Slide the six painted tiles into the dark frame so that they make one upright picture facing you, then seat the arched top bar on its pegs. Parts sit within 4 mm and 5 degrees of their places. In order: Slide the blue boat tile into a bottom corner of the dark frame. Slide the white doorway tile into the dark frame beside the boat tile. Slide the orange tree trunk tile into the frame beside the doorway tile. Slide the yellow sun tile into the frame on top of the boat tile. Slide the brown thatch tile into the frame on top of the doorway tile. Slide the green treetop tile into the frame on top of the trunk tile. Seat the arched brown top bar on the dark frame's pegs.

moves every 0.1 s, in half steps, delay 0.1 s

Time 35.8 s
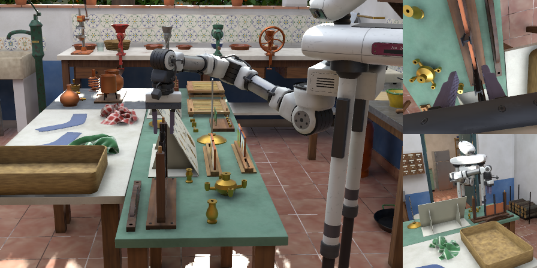C516 R470607642500600499400500495040e526570708

R545468591
R550488600
R551496603
R551500603e593496555
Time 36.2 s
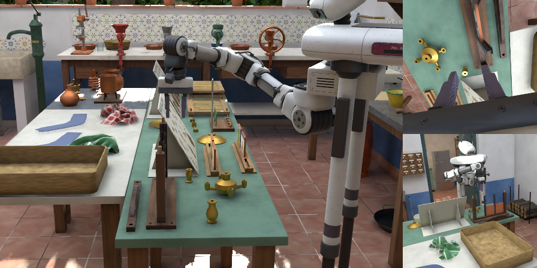C516 R480601661500600499400500495040e539568719

R551502603e600488547
R553502602e595502542
R553502602e591512538
R551502603e598496528
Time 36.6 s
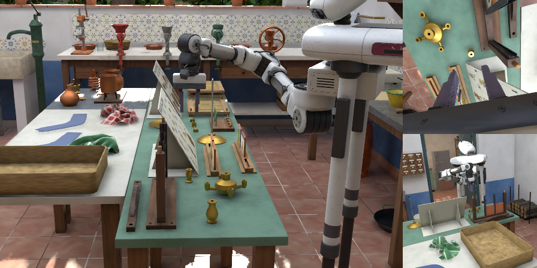C516 R491601681500600499400500495040e559568730

R551502603503500499500e595492520
R551502603e591500515
R551502603e591492506
R551500603e589492503
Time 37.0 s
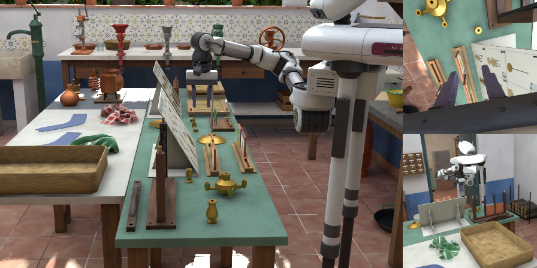C516 R501602702500600500400500495040e578568735

R553500602e577508504
R552502601e568516503
R551504603e569494493
R552502601e564490490
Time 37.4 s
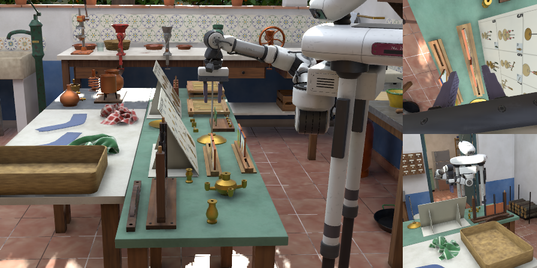C516 R512602723500600499400500495040e595569736

R553500602
R552502601
R551504603e539496489
R552504601e535482484
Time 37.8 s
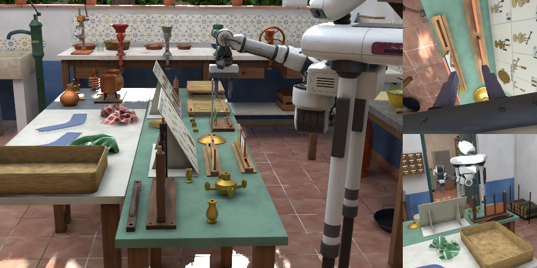C516 R522602744499600499400499495040e607570735

R553502602
R552510601
R550522600501502498500
R548538594
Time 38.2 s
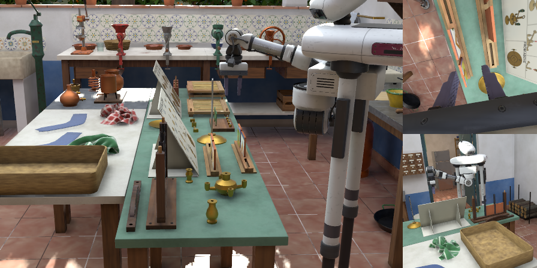C516 R533604764499600499400499495040e613569733

R544552585
R536574570
R526590554
R517602533
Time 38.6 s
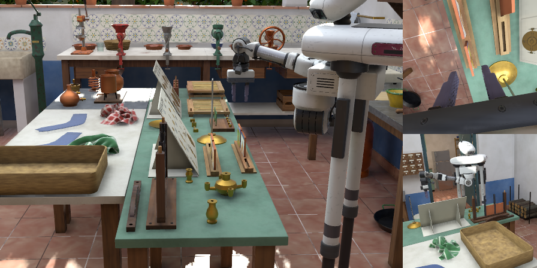C516 R542616781500600499400500496040e615576734

R509600518
R501584507
R499562502
R500532500
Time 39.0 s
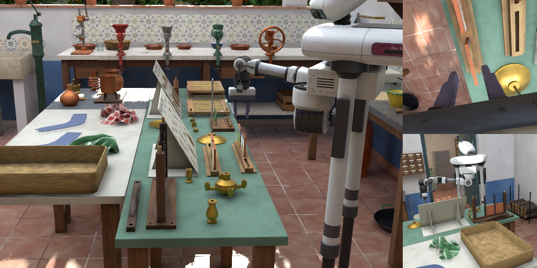C516 R543635784500600500400500496040e617586735

R500512500
hold
R501500498500498500500
hold
hold
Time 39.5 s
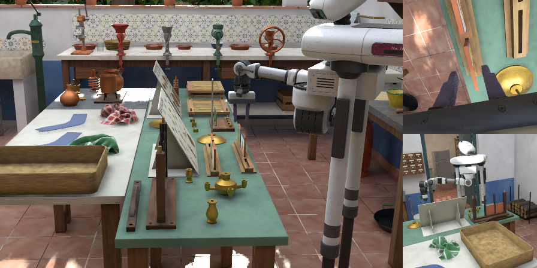C516 R543637784500600500400500496040e618588736

R498512499
R496528500
R496540498
R496542498
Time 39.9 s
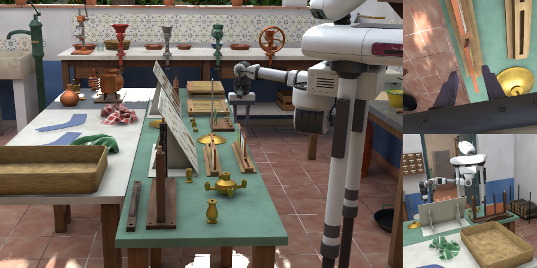C516 R543640784500600500400500495040e618589736

R500536500
R500526500500498500460
R500516500
R500508500
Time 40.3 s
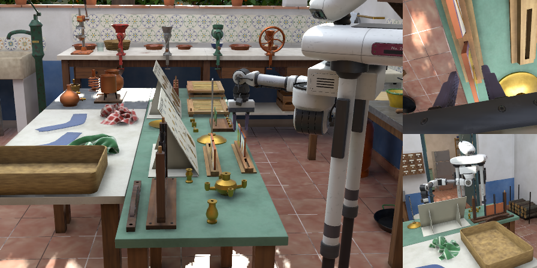C516 R543647784500600500400500495040e618593736

hold
R500502500
hold
hold
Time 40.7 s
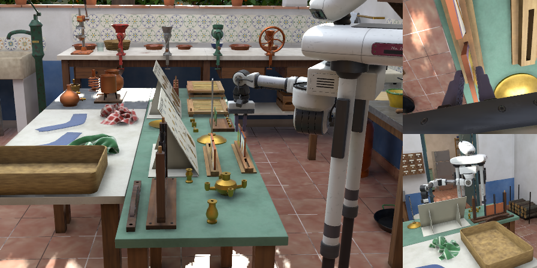C516 R543648784500600500400500494014e618593736

hold
hold
R500484500
R500464500
R500432500
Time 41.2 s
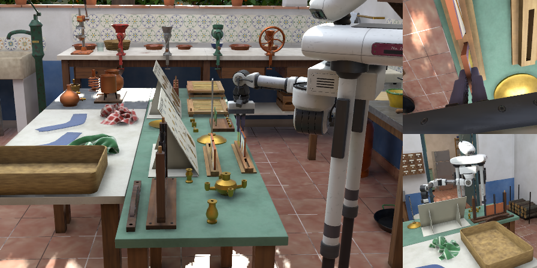C516 R543648784500600500400500495007e618593736

R500406500
R502388501502502501500
R500384500500504500500
R498384499500518500500
